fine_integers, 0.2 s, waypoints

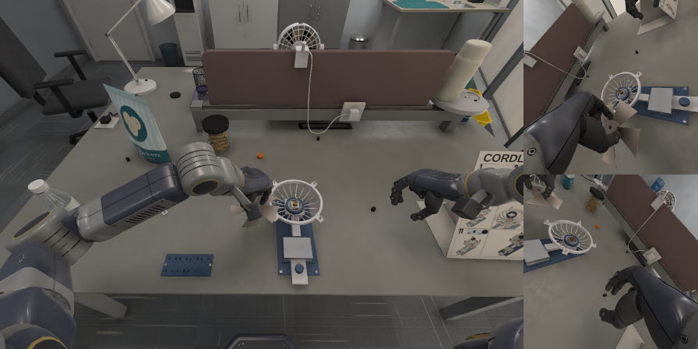R 411 -345 173, 0 0 -100, 91 42 0, 34, tips 15 22 125, 24 71 125, 6 71 125, -10 40 66, -21 39 60. L 432 13 150, 1 3 -100, -69 72 1, 11, tips 15 -29 124, 16 -65 125, 7 -45 63, -10 -43 56, -22 -42 51. Base. Head 0 48. Camera 112 -1 623, 67 0 -74, 0 -100 0
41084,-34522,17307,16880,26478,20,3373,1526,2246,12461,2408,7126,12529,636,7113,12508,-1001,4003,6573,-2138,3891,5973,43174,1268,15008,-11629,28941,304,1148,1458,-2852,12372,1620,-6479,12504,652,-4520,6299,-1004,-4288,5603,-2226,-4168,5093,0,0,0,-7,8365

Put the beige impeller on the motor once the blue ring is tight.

41090,-34523,17222,16881,26485,-12,3356,1508,2300,12417,2411,7131,12527,628,7083,12522,-1043,4021,6554,-2087,3900,5938,45296,-2548,14324,-12861,28351,298,0,1588,-3869,12091,1728,-5540,12235,651,-4470,6327,-1013,-4306,5616,-2182,-4191,5160,-14,-6,-5,-29,8363
